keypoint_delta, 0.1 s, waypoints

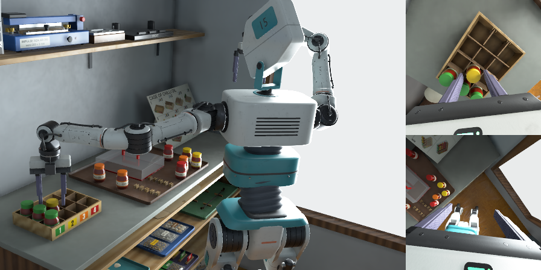R 244 401 1963, 0 100 0, 97 0 24, 128. L -466 752 1337, 0 100 0, 96 0 29, 62. Base. Camera 1679, 3 33 94, 100 -8 0

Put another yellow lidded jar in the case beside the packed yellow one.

L505470506499500499499499499 B500500500
